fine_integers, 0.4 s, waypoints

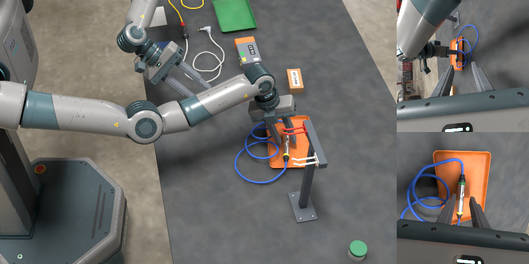R 882 -99 39, 35 -8 -93, 92 -13 36, 36. L 625 -21 170, 75 -30 -58, -64 -16 -75, 47. Camera 691 -1179 1429, -4 62 -78, 100 2 -4
88176,-9896,3929,21384,18478,3085,3567,62541,-2110,16961,-17961,17681,-11948,4698

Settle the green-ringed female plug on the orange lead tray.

86881,-9586,11629,21391,18468,3092,5072,62541,-2115,16960,-17952,17683,-11931,4698
